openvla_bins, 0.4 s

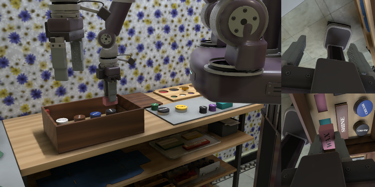R -115 13 1086, 2 95 30, -51 -25 82, 29. L -168 -55 682, 1 96 29, 14 -29 95, 94. Camera 484, -1 -96 -29

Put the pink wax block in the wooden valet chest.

101 178 118 128 128 128 40 128 128 128 128 128 128 255
